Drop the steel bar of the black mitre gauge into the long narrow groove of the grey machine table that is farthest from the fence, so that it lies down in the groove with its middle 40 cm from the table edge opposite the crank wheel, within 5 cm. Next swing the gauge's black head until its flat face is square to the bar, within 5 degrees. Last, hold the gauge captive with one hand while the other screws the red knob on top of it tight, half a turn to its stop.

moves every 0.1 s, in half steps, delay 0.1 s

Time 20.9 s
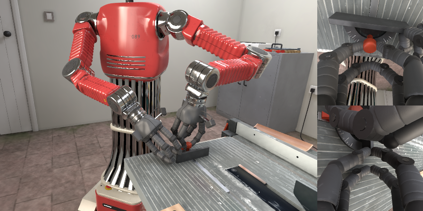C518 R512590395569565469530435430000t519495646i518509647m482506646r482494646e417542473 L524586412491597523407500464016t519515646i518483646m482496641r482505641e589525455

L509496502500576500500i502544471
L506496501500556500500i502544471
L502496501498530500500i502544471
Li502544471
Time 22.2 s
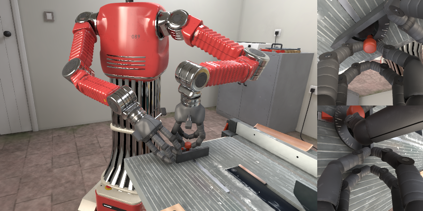C518 R512590395569565469530435430000t519495646i518509647m482506646r482494646e417542473 L526586412506597523403500524016t519515646i518483646m482496641r482505641e586526452

L504496499500524500500i502544471
L504496499500524502500i502544471
R500498502500500500500 L500498502500500500500i502544471
Li502544471
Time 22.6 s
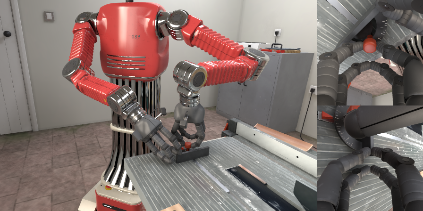C518 R512590395569565469530435430000t519495646i518509647m482506646r482494646e417542473 L527586412509597523406500534016t519515645i518483646m482496641r482505641e585526451

R500498500 Li502544471
Li502544471
Li502544471
Rt500504498 Lt499471484i502542473m500528481r500471481
Rt500502499i500495498m500497499r500503499 L500496500500500500500t499485494i501523490m500515492r500485492
Rt500499500i500501500m500501500r500499500 L500496500500498500500t500501500i500501500m500501500r500499500
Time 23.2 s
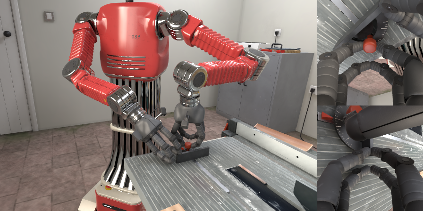C518 R512590395569565470530435430000t519494646i518508647m482506646r482494646e417542473 L527586412508597523405501531016t519515646i518483646m482496641r482506642e585526451

L500496502500496500500i500499500m500499500r500501500
Rt500499500i500501500m500501500r500499500 L500498502500494500500
R497486503t500499500i500501500m500501500r500499500 Lt500500499m500500499r500500499
R489466507t500498500i500502500m500502500r500498500 L498498500500496500500t500501500i500499500m500500499r500500499
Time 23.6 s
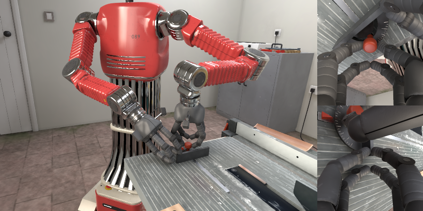C518 R512590395569565470530435430002t519493646i518510647m482508646r482492646e416542473 L527586413508597524404501528021t519518646i518481646m482494642r482508642e585526451

R478440511t500494500i500505500m500505500r500495500 L500482500498498500500t500505500i500496500m500494501r500505501
R463420517t500491500i500508499m500509500r500491500 L500458500t499510500i500490500m500485503r500514503
R450410524t500489500i500510499m500512500r500488500 L509436496484500502500t499512501i500488500m500480504r500519504
R444410526t500488500i500511500m500513500r500487500 L522424489464502503500t499512500i500488500m500479503r500520503
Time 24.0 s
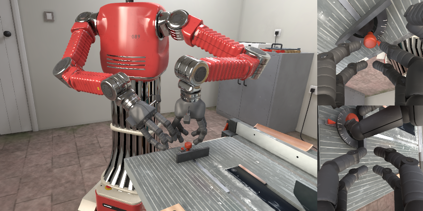C518 R505575398569565469530435430018t519484646i518517646m482516646r482484646e404541472 L527579412507598519404501527038t519527646i518473646m482481644r482519645e587522452

R447416527t500488500i500511500m500513500r500487500e429480497 L533428484450504504500t500511501i500489500m500482502r500517502
R448418525t500488500i500512500m500512500r500488500 L537440481443502503500t500511500i500489500m500485501r500515501
R457434519t500491500i500509500m500510500r500490500 L536450479443502503500t500507500i500493500m500490500
R470454513 L533454482445504503500m500494500r500506500
